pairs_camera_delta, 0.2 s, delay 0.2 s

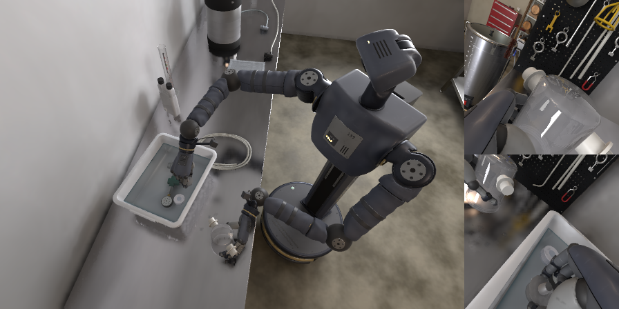R -179 110 1063, -4 63 77, -27 74 -62, 17, tips 15 24 123, 15 67 125, 7 45 62, -10 43 56, -22 42 51. L -44 322 963, -88 44 16, -28 -77 57, 73, tips 15 -2 124, 21 -89 125, 4 -91 125, -13 -92 122, -28 -89 109. Camera 1945, 1 -55 -83

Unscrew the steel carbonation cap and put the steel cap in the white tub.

R: position x=-1 y=+35 z=+53 rotation rx=-0.1 ry=-0.1 rz=+0.1 grip=-15 thumb thumb_x=+2 thumb_y=+18 thumb_z=-4 index index_x=+3 index_y=-18 index_z=-5 middle middle_x=+0 middle_y=+0 middle_z=+0 ring ring_x=+0 ring_y=+0 ring_z=+0 little little_x=+1 little_y=-1 little_z=+1 | L: position x=+0 y=+8 z=+13 rotation rx=+0.5 ry=+0.3 rz=+0.4 grip=-15 thumb thumb_x=+2 thumb_y=-35 thumb_z=-3 index index_x=+0 index_y=+18 index_z=-1 middle middle_x=+0 middle_y=+9 middle_z=-1 ring ring_x=+0 ring_y=+4 ring_z=+0 little little_x=+0 little_y=+1 little_z=+0
